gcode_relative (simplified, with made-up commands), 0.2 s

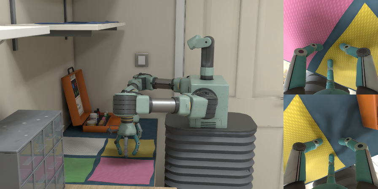R 408 -98 17, 0 -10 -100, -83 -55 6, 52, tips 0 -33 147, 28 16 147, -31 21 147. L 395 147 17, 0 10 -99, 90 -44 -5, 54, tips 0 36 147, 28 -17 146, -31 -19 147. Base. Camera 153 1720 643, 11 -97 -21, -99 -11 0

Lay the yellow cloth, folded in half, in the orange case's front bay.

T1 G91 G1 X0.0 Y1.1 Z-0.3 A-0.2 B0.1 C-0.1 S46.6
T1 M100 (thumb) 0.0 2.5 -0.1
T1 M100 (index) -2.3 -1.2 0.0
T1 M100 (middle) -1.8 1.1 0.0
T2 G91 G1 X0.2 Y-1.2 Z0.0 A0.0 B0.0 C0.0 S44.3
T2 M100 (index) -1.1 1.1 0.0
T2 M100 (middle) 1.7 0.7 0.0
